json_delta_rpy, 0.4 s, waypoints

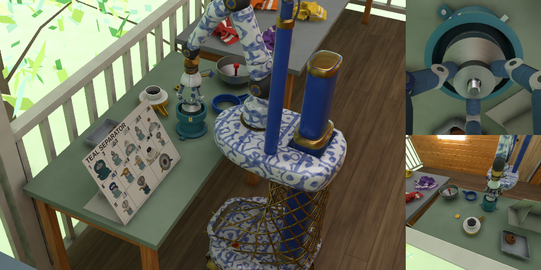R 390 -5 899, 0 0 -100, -35 94 0, 42, tips 0 -28 146, 25 15 146, -26 15 146. Base. Camera -616 1555 2242, 40 -66 -64, -85 -52 1

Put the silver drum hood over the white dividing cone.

{"arm": {"position": {"x": 0.4, "y": -0.4, "z": 18.5}, "grip": 0.41, "thumb": {"thumb_x": 0.0, "thumb_y": -9.8, "thumb_z": 0.6}, "index": {"index_x": 7.5, "index_y": 4.3, "index_z": 0.1}, "middle": {"middle_x": -7.5, "middle_y": 5.0, "middle_z": 0.0}}, "base": {"forward": 0.1, "left": 0.0, "turn_left": 0.0}}
